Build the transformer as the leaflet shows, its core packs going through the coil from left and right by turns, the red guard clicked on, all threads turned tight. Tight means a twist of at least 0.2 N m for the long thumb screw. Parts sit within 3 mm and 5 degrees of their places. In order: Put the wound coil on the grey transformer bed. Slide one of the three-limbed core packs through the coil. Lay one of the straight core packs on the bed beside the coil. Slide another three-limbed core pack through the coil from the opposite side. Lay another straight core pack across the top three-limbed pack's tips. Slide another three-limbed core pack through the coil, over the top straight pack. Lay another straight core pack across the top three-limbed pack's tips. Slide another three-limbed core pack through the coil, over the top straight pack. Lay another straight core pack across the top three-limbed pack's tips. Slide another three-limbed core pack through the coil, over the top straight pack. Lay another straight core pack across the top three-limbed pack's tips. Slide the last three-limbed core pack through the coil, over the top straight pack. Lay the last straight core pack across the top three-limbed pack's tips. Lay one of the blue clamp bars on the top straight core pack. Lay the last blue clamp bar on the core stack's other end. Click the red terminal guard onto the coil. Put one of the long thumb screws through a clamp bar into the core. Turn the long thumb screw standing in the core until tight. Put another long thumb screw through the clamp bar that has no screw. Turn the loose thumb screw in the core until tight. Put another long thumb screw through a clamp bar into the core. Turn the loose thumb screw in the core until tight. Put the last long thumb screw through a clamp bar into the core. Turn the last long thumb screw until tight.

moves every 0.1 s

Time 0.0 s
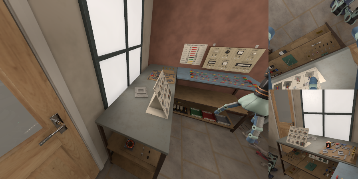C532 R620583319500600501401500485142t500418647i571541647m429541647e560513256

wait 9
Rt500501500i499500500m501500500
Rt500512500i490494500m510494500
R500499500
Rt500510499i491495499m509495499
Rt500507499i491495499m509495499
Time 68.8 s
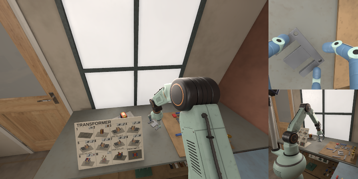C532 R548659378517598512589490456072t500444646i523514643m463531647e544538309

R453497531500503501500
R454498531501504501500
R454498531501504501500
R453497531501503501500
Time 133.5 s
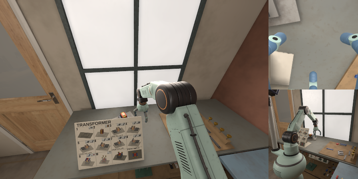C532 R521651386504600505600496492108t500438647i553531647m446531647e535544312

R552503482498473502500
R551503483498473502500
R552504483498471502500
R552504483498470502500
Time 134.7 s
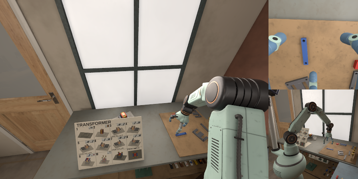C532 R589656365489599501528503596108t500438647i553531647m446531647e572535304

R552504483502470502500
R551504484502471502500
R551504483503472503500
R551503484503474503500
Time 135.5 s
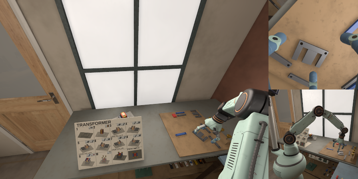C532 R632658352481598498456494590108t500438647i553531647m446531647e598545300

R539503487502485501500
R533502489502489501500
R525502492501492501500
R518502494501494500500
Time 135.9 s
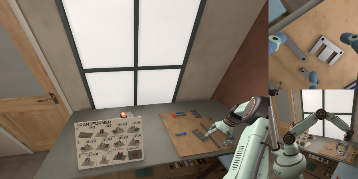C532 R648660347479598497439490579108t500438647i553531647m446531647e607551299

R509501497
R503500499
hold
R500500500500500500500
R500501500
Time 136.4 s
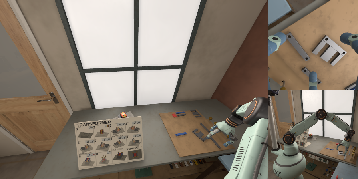C532 R650660346479598497438489578108t500438647i553531647m446531647e608552298

R500506501
R501512501
R501517501500499500500
R501520500
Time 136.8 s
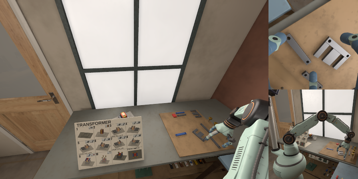C532 R650666346479598497437489577108t500438647i553531647m446531647e610555299

R500518500
R500515500
R500511500
R500507500t500505500i496497500m505497500
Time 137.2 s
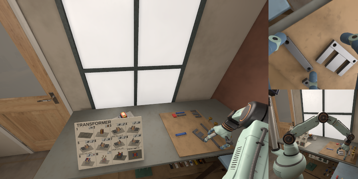C532 R650672346479598497437489577107t500438647i553531647m446531647e611559301

R500504500t500511500i490494500m510494500
R500502500t500511500i490494500m510494500
Ri490494500m511494500
Rt500498500i490494500m506496500
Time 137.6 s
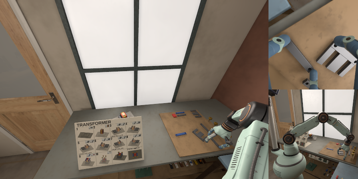C532 R650672346480598497437489577089t500445647i542524647m453529646e611559301

Rt500496500i498498500m501499500
Rt500502500i495497499m508494500
Rt500510499i489493497m515490498
Rt500515499i483490496m521487497
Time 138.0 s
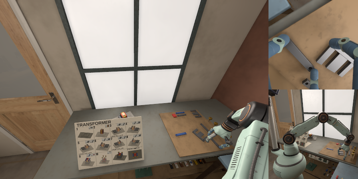C532 R650672346480598497437490577083t500444647i535520646m456528646e611559301

hold
Ri493496498
Ri498499500
hold
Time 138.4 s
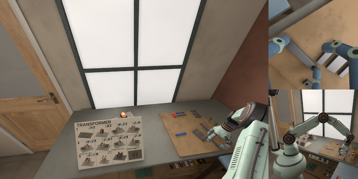C532 R650672346480598496437490577071t500445646i523513643m462532646e611559301

hold
R499495500
R498488501
R494480502
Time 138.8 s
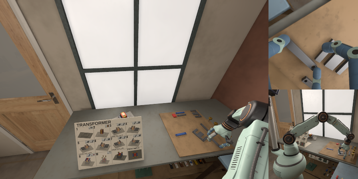C532 R649669346479598497437489577071t500445646i523513643m462532646e610557301

R486476504
R475477508500499500500
R465480511
R456484513499498500500
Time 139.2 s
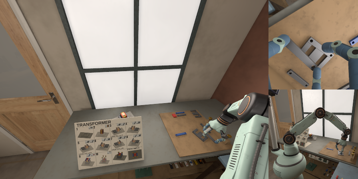C532 R637660350480598497436490576071t500445646i523513643m462532646e603549300

R451488515
R450490516500498501500
R450490515500498501500
R449490515500498500500
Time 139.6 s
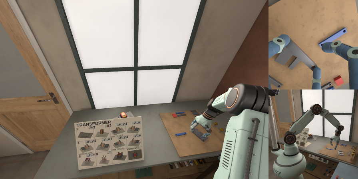C532 R614655356480598495434490574071t500445646i523513643m462532646e590541302

R450490515500498500500
R449491516500498501500
R449491516500498501500
R450490516499498501500
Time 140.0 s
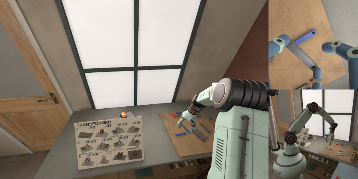C532 R591651363480598495432490572071t500445646i523513643m462532646e578536303

R450490515499497501500
R450491515500497500500
R450491515500498500500
R450491516500498501500
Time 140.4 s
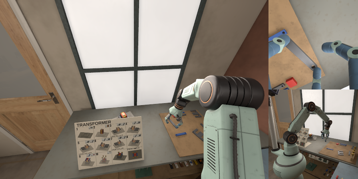C532 R569647369481598493429491570071t500445646i523513643m462532646e567535304

R449491516500497501500
R449490516
R450490516500498500500
R450491515500497501500
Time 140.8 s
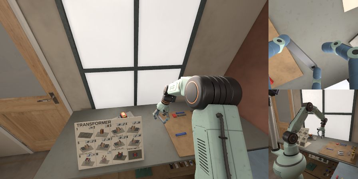C532 R546643376481598492426491567071t500445646i523513643m462532646e557535306

R449491516500497501500
R450491516500498500500
R450491516500498500500
R450491515500498501500
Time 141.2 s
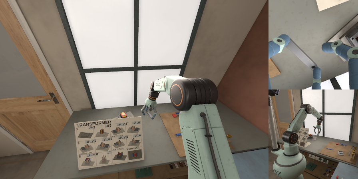C532 R523638382481598491424492564071t500445646i523513643m462532646e547539310

R450491515500498501500
R449492515501497501500
R448495513
R448499509500498501500
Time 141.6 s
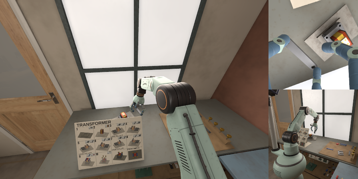C532 R503636387481598490422491562071t500445646i523513643m462532646e536545314

R447503506500498501500
R447507503500498501500
R447511499500498500500
R448514497
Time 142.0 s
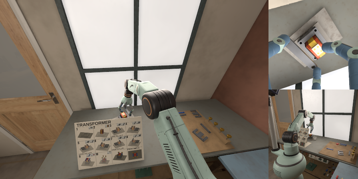C532 R477639388481598489420492559071t500445646i523513643m462532646e524556317

R451516497500499501500
R457522499500498501500
R465529500
R479532502
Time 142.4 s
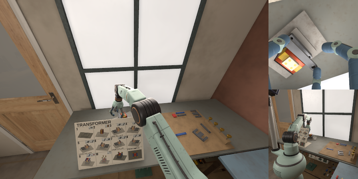C532 R459650387481598488419492558071t500445646i523513643m462532646e513569320

R493531504
R502524505501500501500
R505517504
R503510502
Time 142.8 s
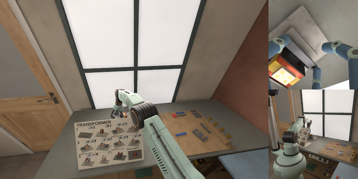C532 R459660388481597489419491558071t500445646i523513643m462532646e512576322

hold
R500500499
hold
hold
hold
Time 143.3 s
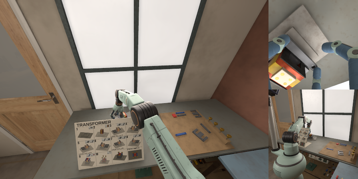C532 R459661388481597489419491558071t500445646i523513643m462532646e512576322

R501500501499500501500
R503500501498500502500
R504501501498501503500
R504501502498501503500
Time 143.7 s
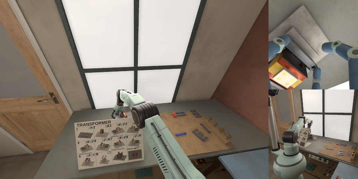C532 R460661389477596486420489559071t500445646i523513643m462532646e513577323

hold
R502501501
hold
hold
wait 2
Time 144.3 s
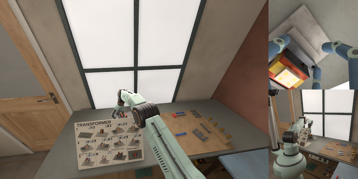C532 R461661389476596486420489559071t500445646i523513643m462532646e514578323

R500501501500501500500
hold
R500501501500500501500m514485497
Rt500509500i507504502m508488499
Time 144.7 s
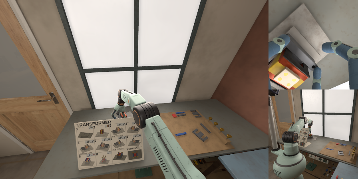C532 R461662389476596486420489559071t500445646i523513643m463532646e515578324

Rt500500501i520512504m495495501
R500500500t500494500i529517503m486500500
Rt500493500i524514501m484502500
Rm484503499
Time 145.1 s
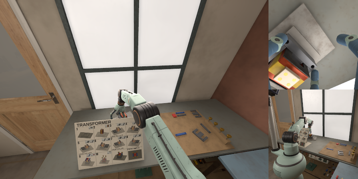C532 R461662390475596486420488559099t500440647i548528647m453532647e515578324

Rm490500499
Rm497499500
Rm501499500
Rm502499500
hold
R500498500
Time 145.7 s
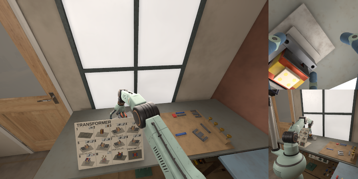C532 R461662390475596486420488559108t500438647i553531647m446531646e515578324

R500496500
R500493500
R500491500
R500488500
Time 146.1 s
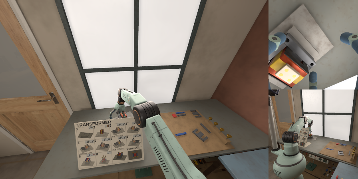C532 R461659390475596486420488559108t500438647i553531647m446531646e515577323

R500487500
R500492500
R500497500
hold
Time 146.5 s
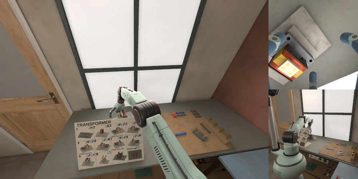C532 R461655390475596486420488559108t500438647i553531647m446531646e515575323

hold
R503491500
R507483500
R518480499
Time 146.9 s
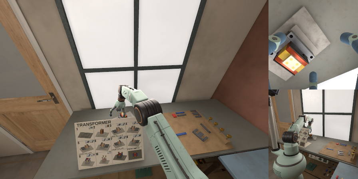C532 R463651390475596486420488559108t500438647i553531647m446531646e516572322

R530483499
R541485500
R548487500500499499500
R552489499
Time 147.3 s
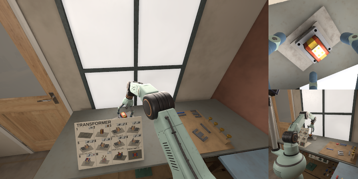C532 R479644390476596486420488559108t500438647i553531647m446531646e525560320

R553490499500499499500
R554491500
R553491499500499499500
R553492498501499499500
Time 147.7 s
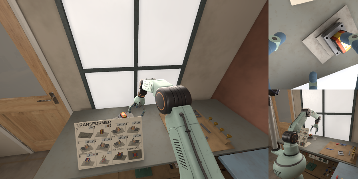C532 R506640390476596487419488558108t500438647i553531647m446531646e537551318

R554494497
R554497494500499499500
R554500491
R552504488500499499500
